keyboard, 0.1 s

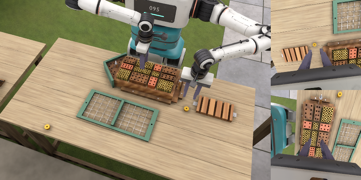R 48 876 754, 0 100 0, -32 -1 -95, 41. L 266 902 577, 0 100 0, -95 0 32, 36. Base. Camera 1029, 0 83 56, 100 -1 0

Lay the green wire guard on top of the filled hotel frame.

R> a28 w5 L> a27 f5 s3
